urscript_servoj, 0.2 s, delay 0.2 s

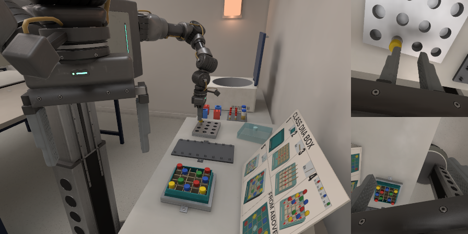R joints 145 59 -134 131 -77 23 -148, 380 -399 1241, 0 0 -100, -84 -55 0, 110. L joints 82 69 -123 123 -55 -24 -38, 313 428 939, 0 0 -100, 8 -100 0, 28. Torso joints 905. Base. Camera 567 -594 1391, -33 86 -39, 94 35 -3
servoj([2.5285, 1.0249, -2.3323, 2.2933, -1.3485, 0.3985, -2.5900]) # right
rq_move(0) # right
servoj([1.4297, 1.2101, -2.1520, 2.1485, -0.9669, -0.4112, -0.6641]) # left
rq_move(190) # left
set_torso([0.905])
set_base([0.000, 0.000, 0.0000])

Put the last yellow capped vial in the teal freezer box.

servoj([2.5285, 1.0243, -2.3322, 2.2942, -1.3485, 0.3981, -2.5888]) # right
servoj([1.4312, 1.2708, -2.1446, 2.1085, -0.9546, -0.3807, -0.7614]) # left
set_base([0.000, 0.000, -0.0003])
